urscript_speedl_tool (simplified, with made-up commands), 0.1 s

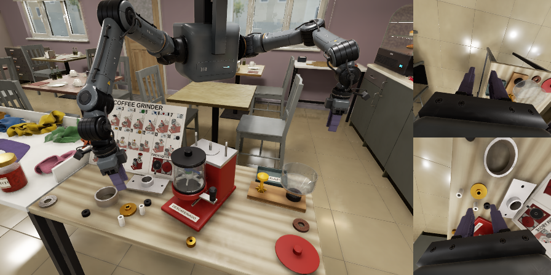R -279 478 577, 19 98 5, -20 -1 98, 37. L 516 375 813, 0 100 0, -29 0 -96, 34. Base. Camera 1344, 0 47 88, 100 -1 0

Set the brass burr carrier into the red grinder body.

right: speedl(in_tool([0.005, -0.017, 0.160, 0.03, 0.48, -0.10]), a=5)
right: rq_move(155)
left: speedl(in_tool([0.000, 0.000, 0.000, 0.00, 0.00, 0.00]), a=5)
left: rq_move(164)
set_base([0.000, 0.000, 0.00])
